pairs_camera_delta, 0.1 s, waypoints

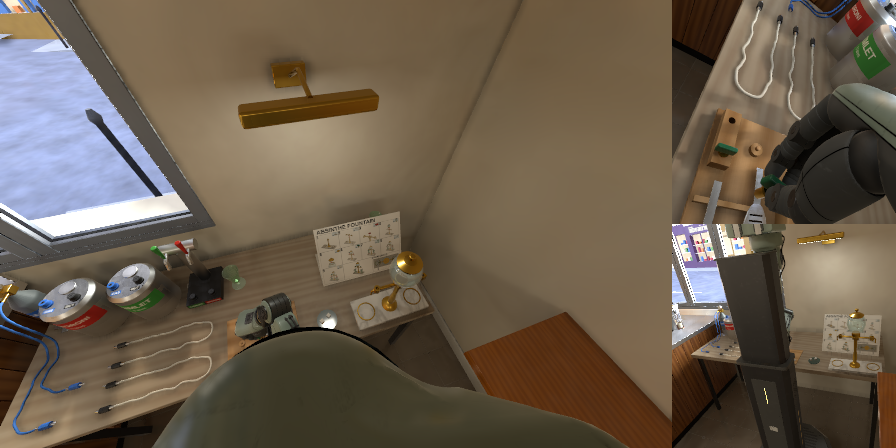R -281 398 813, 5 61 79, -100 4 4, 3, tips 19 44 148, 30 66 150, 8 66 150, -13 52 67. Base. Head -18 50. Camera 1042, 0 -64 -77

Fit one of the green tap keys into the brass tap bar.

position x=+128 y=-80 z=-5 rotation rx=-1.3 ry=+14.0 rz=+13.8 grip=-3 thumb thumb_x=+1 thumb_y=+16 thumb_z=-5 index index_x=-2 index_y=-9 index_z=-3 middle middle_x=-1 middle_y=-8 middle_z=-4 ring ring_x=+0 ring_y=+0 ring_z=+0 | base forward=+0 left=+0 turn_left=+0.0 | head pan=-0.7 tilt=+0.7
